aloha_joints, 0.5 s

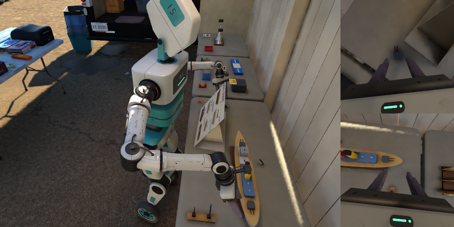R joints 71 71 -78 96 -104 61 17, 551 -400 179, 42 8 -91, 17 -99 0, 68. L joints -33 48 40 100 -108 81 -51, 312 533 73, 30 -19 -94, -55 -83 0, 62. Torso joints 392. Base. Camera 479 -948 1016, -30 73 -61, 92 38 0
[-0.583, 0.838, 0.699, 1.751, -1.881, 1.418, -0.893, 0.49, 1.244, 1.237, -1.360, 1.680, -1.809, 1.064, 0.302, 0.53, 0.392, 0.000, 0.000, 0.000]

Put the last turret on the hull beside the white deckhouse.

[-0.569, 0.828, 0.653, 1.727, -1.900, 1.379, -0.906, 0.49, 1.244, 1.237, -1.360, 1.680, -1.809, 1.064, 0.301, 0.53, 0.392, 0.000, 0.000, 0.000]
